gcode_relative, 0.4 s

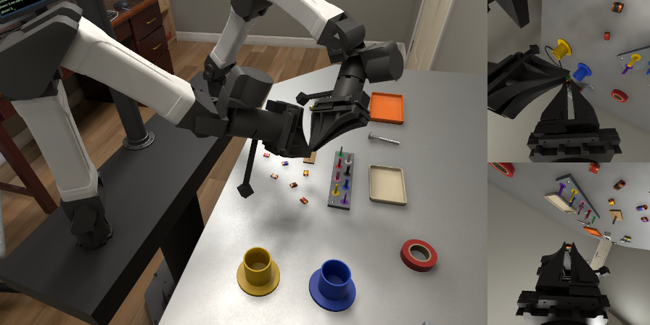R 420 -23 945, 67 60 -45, -74 61 -29, 12. L 435 -4 955, -6 -84 -54, 55 42 -72, 7. Camera 517 -544 1389, -31 68 -66, 93 36 -6

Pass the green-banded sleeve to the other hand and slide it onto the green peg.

T1 G91 G1 X0.0 Y0.0 Z0.0 A-0.1 B0.0 C0.1 S26.8
T2 G91 G1 X0.0 Y0.0 Z0.0 A-0.1 B-0.2 C0.1 S2.5
